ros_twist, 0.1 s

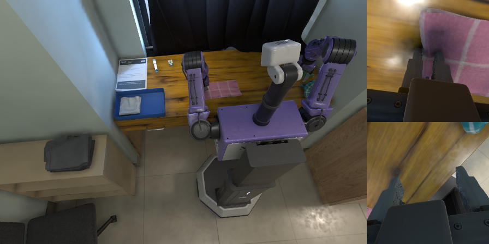R 443 -394 164, 0 0 -100, -71 -71 0, 80. L 511 174 13, 0 -5 -100, 0 -100 5, 18. Base. Camera -342 318 1179, 47 0 -88, -8 -100 -4

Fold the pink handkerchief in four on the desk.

right_twist: {linear: {x: 0.000, y: 0.000, z: 0.000}, angular: {x: 0.00, y: 0.00, z: 0.00}}
right_gripper: {position: 0.080}
left_twist: {linear: {x: 0.000, y: 0.000, z: 0.000}, angular: {x: 0.00, y: 0.00, z: 0.00}}
left_gripper: {position: 0.013}
cmd_vel: {linear: {x: 0.000, y: 0.000}, angular: {z: 0.00}}
